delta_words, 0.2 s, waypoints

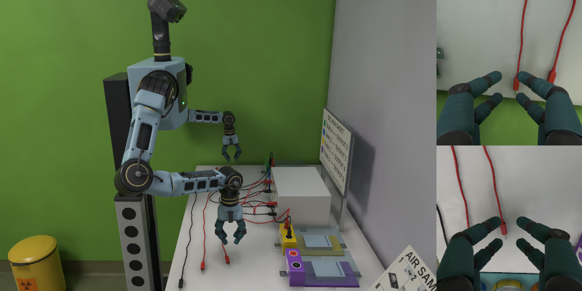R 25 686 969, 0 100 0, 100 0 1, 20, tips 19 -19 132, 19 18 131, -19 18 131, -19 -18 131. L 58 685 1685, 8 100 -1, -100 8 -3, 21, tips 19 19 131, 19 -18 131, -19 -18 131, -19 18 132. Base. Camera 763, -1 34 94, 100 2 0

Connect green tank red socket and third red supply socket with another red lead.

R left 8 down 15 near 15 cw 3 open 1t500500500i500500500m500500500r500500500 L left 13 down 15 away 6 tipaway 1 cw 3 tipleft 4 open 1t500500500i500500500m500500500r500500500 B500500500
